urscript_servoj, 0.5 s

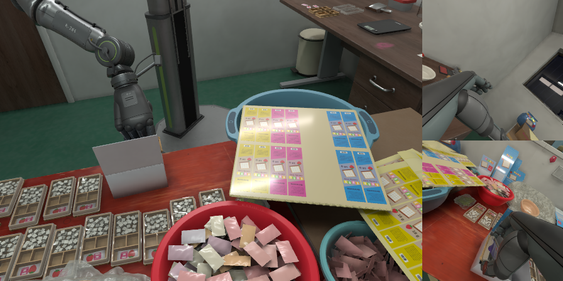R joints -28 72 103 34 -41 71, 390 -720 108, 9 9 -99, 73 -68 0, 38, tips 18 17 148, 17 92 149, 8 53 74, -12 51 66, -26 50 61. L joints 7 42 104 81 -22 46, 673 369 341, 48 -87 -12, -88 -46 -11, 114, tips 18 13 147, 25 -124 148, 5 -124 149, -15 -125 145, -33 -123 122. Torso joints 775. Camera 865 -1139 601, -44 64 -63, 85 53 -6
servoj([-0.4839, 1.2566, 1.7955, 0.5911, -0.7243, 1.2387]) # right
rq_move(169) # right
set_thumb([0.018, 0.017, 0.148]) # right
set_index([0.017, 0.092, 0.149]) # right
set_middle([0.008, 0.053, 0.074]) # right
set_ring([-0.012, 0.051, 0.066]) # right
set_little([-0.026, 0.050, 0.061]) # right
servoj([0.1220, 0.7412, 1.8137, 1.4069, -0.3845, 0.8103]) # left
rq_move(0) # left
set_thumb([0.018, 0.013, 0.147]) # left
set_index([0.025, -0.124, 0.148]) # left
set_middle([0.005, -0.124, 0.149]) # left
set_ring([-0.015, -0.125, 0.145]) # left
set_little([-0.033, -0.123, 0.122]) # left
set_torso([0.775])

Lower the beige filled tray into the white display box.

servoj([-0.4794, 1.2492, 1.7952, 0.5864, -0.7288, 1.2350]) # right
rq_move(204) # right
set_thumb([0.018, 0.034, 0.146]) # right
set_index([0.019, 0.075, 0.146]) # right
set_middle([0.008, 0.053, 0.075]) # right
